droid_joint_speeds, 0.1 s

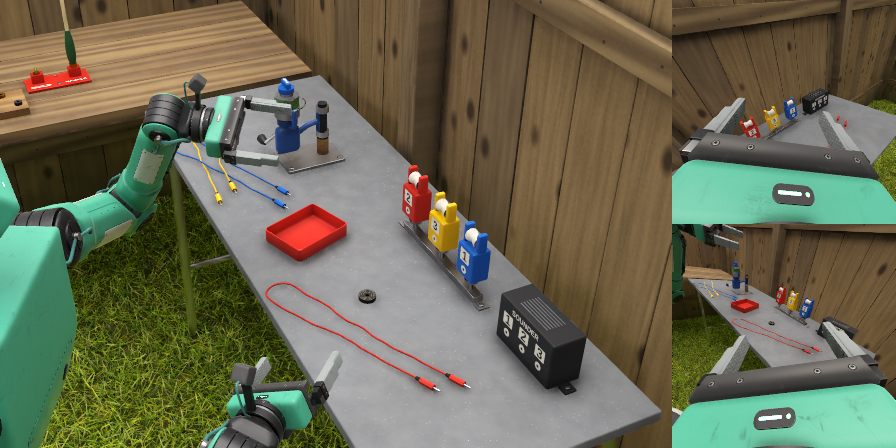R joints 37 14 -12 123 -103 70 -38, 537 -37 210, 31 95 -7, 89 -26 37, 110. L joints 11 62 40 139 -118 70 8, 469 429 325, 99 -11 -7, -12 -93 -34, 110. Torso joints 397. Base. Camera 633 -1029 1153, -3 82 -57, 100 4 0

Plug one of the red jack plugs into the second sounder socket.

[0.00, 0.00, 0.00, -0.01, 0.00, 0.00, -0.01, 0.00, 0.03, 0.05, -0.11, 0.01, -0.08, -0.04, 0.09, 0.00, 0.002, 0.000, 0.000, 0.00]
